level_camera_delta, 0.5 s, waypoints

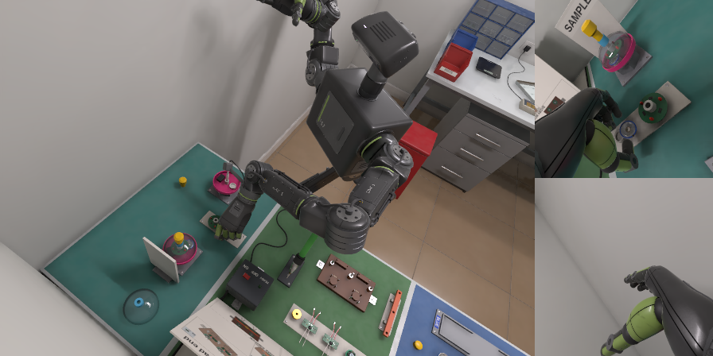R 79 288 729, -40 -5 -92, -82 -43 38, 96, tips 15 -12 123, 21 106 124, 4 106 125, -13 107 122, -28 104 102. L 41 841 413, 9 99 -10, 60 2 80, 23, tips 16 -20 107, 17 -73 107, 6 -44 75, -10 -40 66, -21 -39 60. Base. Camera 856, 15 79 60, 98 -19 0

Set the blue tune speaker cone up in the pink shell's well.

R500500500500500500500t500500500 L500508500500500500499t500498500i501502500m500500500r500500500l500500500 B500500500
